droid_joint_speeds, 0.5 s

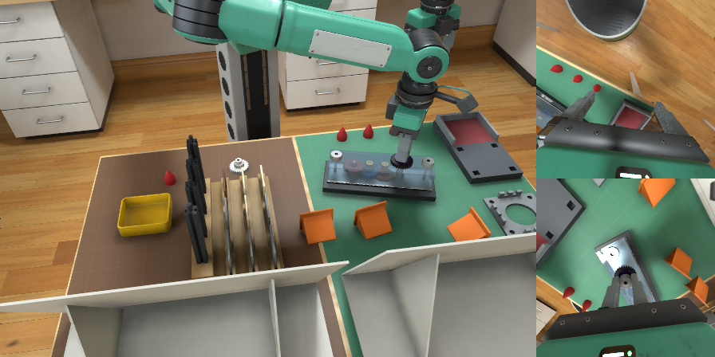R joints 104 9 -111 77 -72 75 25, 643 23 93, 0 0 -100, 63 -78 0, 21. L joints 91 54 -80 127 97 -98 73, 451 218 153, 0 0 -100, 0 100 0, 110. Torso joints 521. Camera 1158 -494 673, -67 29 -68, 43 90 -5

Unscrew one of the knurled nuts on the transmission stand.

[-0.09, 0.03, 0.15, 0.00, -0.12, 0.10, -2.06, 1.00, 0.00, 0.00, 0.00, 0.00, 0.01, 0.00, 0.00, 0.00, -0.003]
